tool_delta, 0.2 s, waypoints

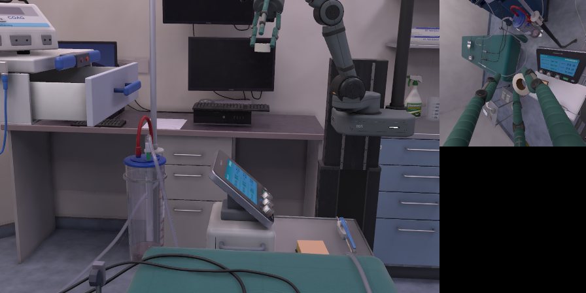R 136 50 1655, -17 71 -69, -77 34 54, 57. Base. Camera 728, 0 24 97, 100 -2 0

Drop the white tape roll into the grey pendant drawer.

R501503501500500500488 B500472500
